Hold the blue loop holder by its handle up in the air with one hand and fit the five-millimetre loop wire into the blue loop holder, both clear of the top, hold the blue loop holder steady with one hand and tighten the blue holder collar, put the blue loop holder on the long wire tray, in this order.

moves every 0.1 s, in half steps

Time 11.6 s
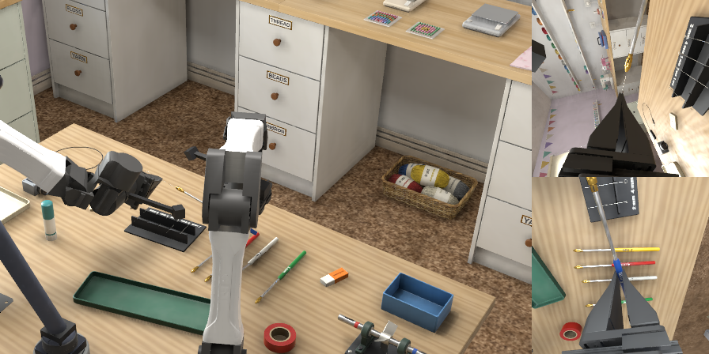C534 R489766613498599513536488592008 L455754628524526594454588488000

L503498499
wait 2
R496494499502498501500 L503498499499502497500
R499500497500494500500 L506498496497504497500
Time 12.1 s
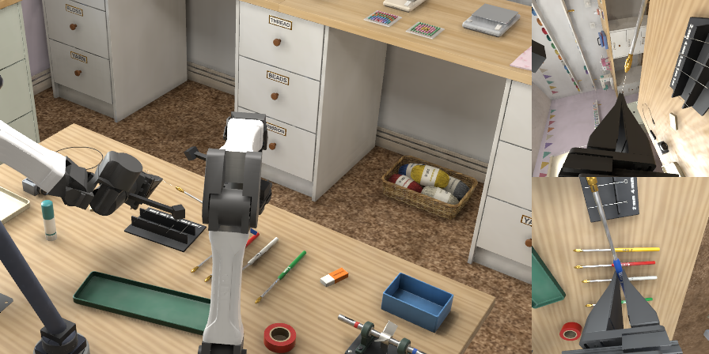C534 R489766613498599513536488593008 L456754628525526593454588488000

L506498494
hold
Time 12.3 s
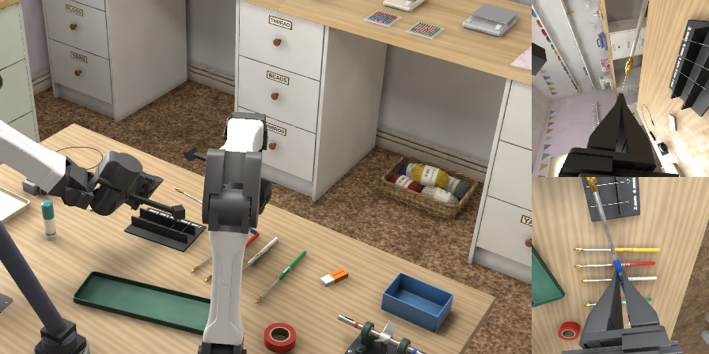C534 R489766612498599513534488593008 L456754628526526593454588488000

R496500499500500500500 L500496500500500500500
R498500499
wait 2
L506498496498504499500
L509502493496506499500
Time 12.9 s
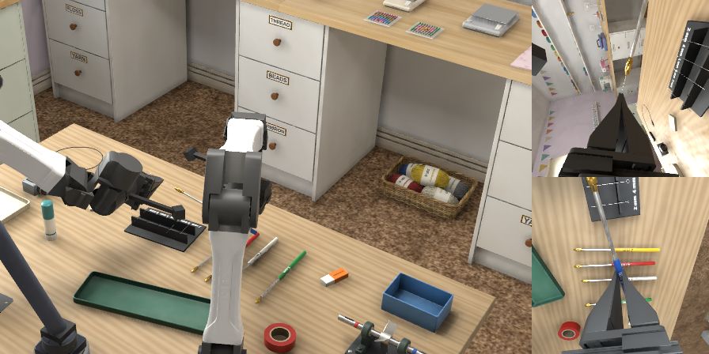C534 R489766612498599513534488593008 L456755627527527593454588488000

L508500494
L503498499
hold
L503498497
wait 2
L503500497
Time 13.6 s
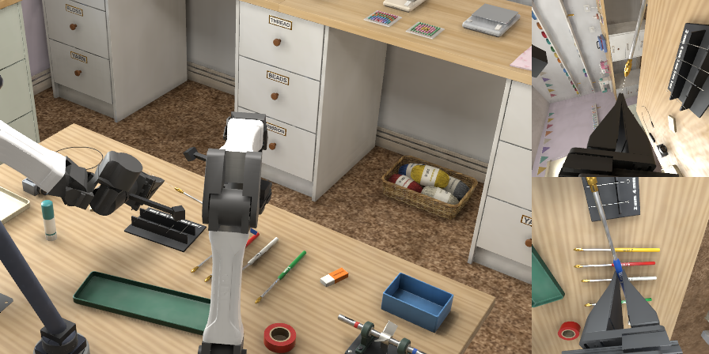C534 R489766612498599513534488593008 L456755628527527592454588487000

L503502497498504499500
hold
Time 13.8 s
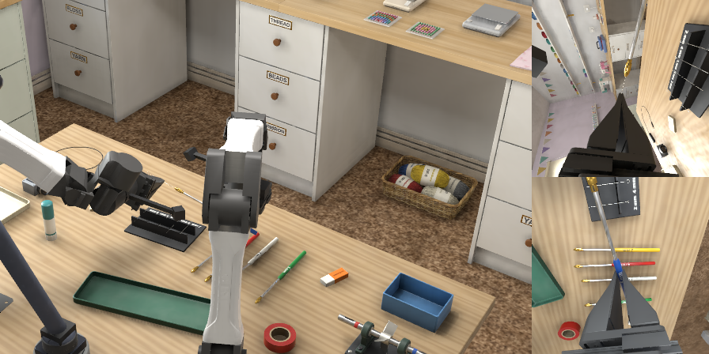C534 R489766612498599513534488593008 L457755628527527592454588487000

L503500497
hold
L503498497
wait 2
R494498500501502504500 L504494499502502501500
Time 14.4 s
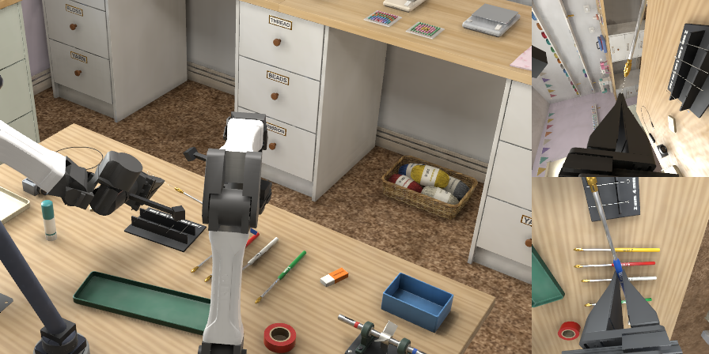C534 R489766612498599513534488593008 L457755628527527592454588487000

R489496500499504508500 L506488502504502501500
R487498500500502506500
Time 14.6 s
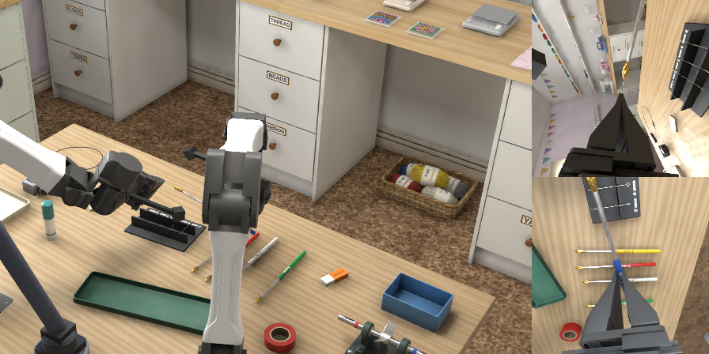C534 R488766613497599513536489593008 L457755628527527592453588488000

R492500499 L504490501
R498500499500500500500 L504492501
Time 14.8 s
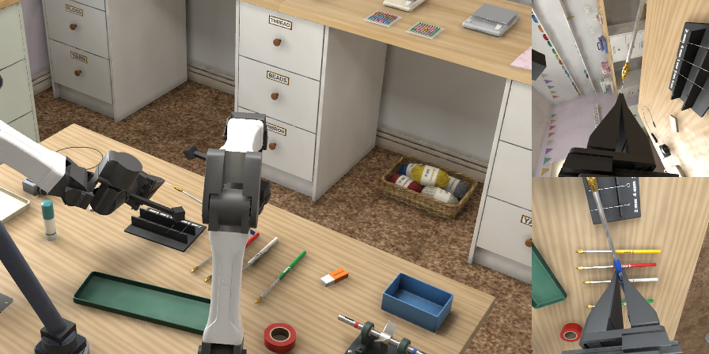C534 R488766613496599513536489593008 L457755628527527592453587489000

hold
L502494501
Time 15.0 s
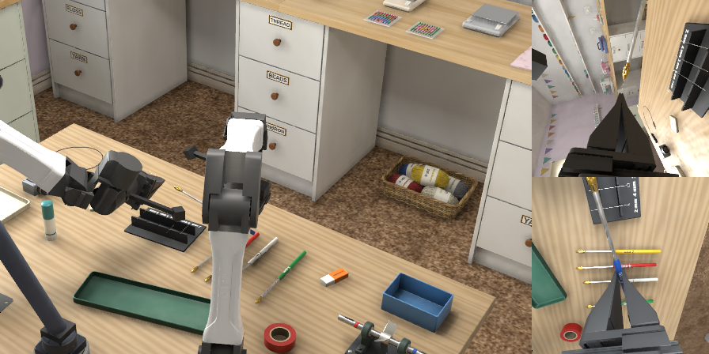C534 R488766613496599513535489593008 L457755628527527592453588489000

R498500499
hold
